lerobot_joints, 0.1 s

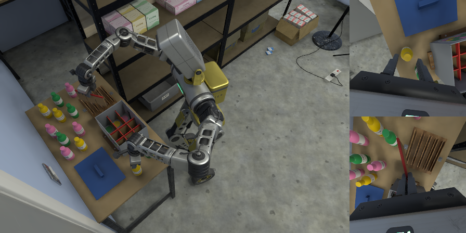R joints 116 32 -113 73 -79 86 -103, 565 -231 214, 16 -13 -98, -64 -77 0, 3. L joints 125 49 -124 110 -79 68 -136, 458 216 160, 20 -4 -98, -19 -98 0, 48. Torso joints 417. Base. Camera 423 713 1295, -19 -49 -85, -92 38 -2
{"right_j1.pos": 115.7, "right_j2.pos": 31.5, "right_j3.pos": -112.6, "right_j4.pos": 73.2, "right_j5.pos": -78.7, "right_j6.pos": 85.9, "right_j7.pos": -102.8, "right_grip.pos": 3, "left_j1.pos": 125.1, "left_j2.pos": 48.7, "left_j3.pos": -124.0, "left_j4.pos": 109.8, "left_j5.pos": -79.1, "left_j6.pos": 68.3, "left_j7.pos": -136.4, "left_grip.pos": 44, "t1.pos": 416.5, "forward.pos": 0.0, "left.pos": 0.0, "turn_left.pos": 0.0}

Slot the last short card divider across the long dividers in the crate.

{"right_j1.pos": 117.3, "right_j2.pos": 32.3, "right_j3.pos": -110.5, "right_j4.pos": 77.4, "right_j5.pos": -78.2, "right_j6.pos": 86.4, "right_j7.pos": -108.5, "right_grip.pos": 0, "left_j1.pos": 125.1, "left_j2.pos": 48.7, "left_j3.pos": -124.0, "left_j4.pos": 109.8, "left_j5.pos": -79.1, "left_j6.pos": 68.3, "left_j7.pos": -136.4, "left_grip.pos": 44, "t1.pos": 416.5, "forward.pos": -0.2, "left.pos": 0.0, "turn_left.pos": 0.0}
